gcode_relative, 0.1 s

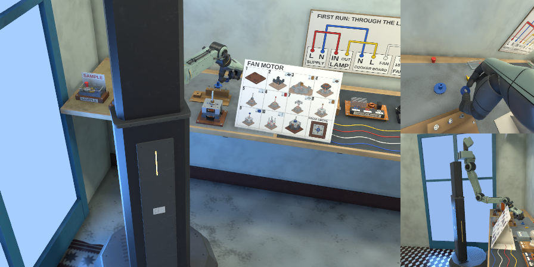R 449 -488 71, 20 6 -98, 35 -94 1, 8, tips 22 36 129, 24 73 131, 8 53 79, -13 51 70. Base. Camera -1432 219 1183, 78 -24 -58, -28 -96 1

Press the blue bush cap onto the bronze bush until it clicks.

G91 G1 X-16.6 Y10.9 Z10.3 A0.0 B0.0 C0.0 S0.0
M100 (middle) 0.0 0.3 -1.6
M100 (ring) 0.0 0.8 -0.9
